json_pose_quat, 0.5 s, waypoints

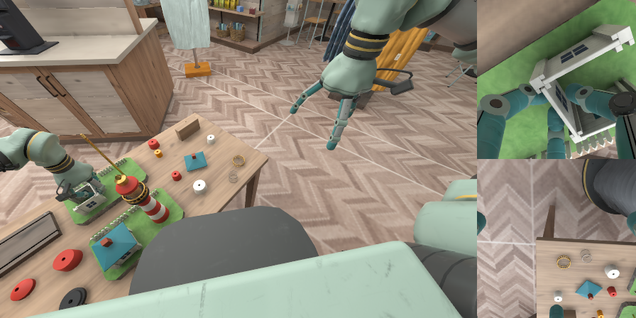R 383 -280 1082, 0 0 -100, -23 97 0, 142, tips 0 -82 147, 71 41 147, -71 41 147. L 456 463 799, -3 1 -100, -64 77 3, 17, tips 0 19 147, 12 -8 146, -13 -8 146. Base. Camera 100 -12 1339, 61 -10 -79, -17 -99 0
{"right": {"position": [0.383, -0.280, 1.082], "rotation": [0.000, 0.117, -0.993, 0.002], "gripper": 0.142, "thumb": [0.000, -0.082, 0.147], "index": [0.071, 0.041, 0.147], "middle": [-0.071, 0.041, 0.147]}, "left": {"position": [0.456, 0.463, 0.799], "rotation": [0.013, 0.341, -0.940, -0.012], "gripper": 0.017, "thumb": [0.000, 0.019, 0.147], "index": [0.012, -0.008, 0.146], "middle": [-0.013, -0.008, 0.146]}, "base": [0.000, 0.000, 0.000]}

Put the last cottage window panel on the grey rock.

{"right": {"position": [0.382, -0.279, 1.083], "rotation": [0.000, 0.116, -0.993, 0.001]}, "left": {"position": [0.456, 0.463, 0.811], "gripper": 0.023, "thumb": [0.000, 0.020, 0.147], "index": [0.017, -0.011, 0.146], "middle": [-0.017, -0.010, 0.146]}}
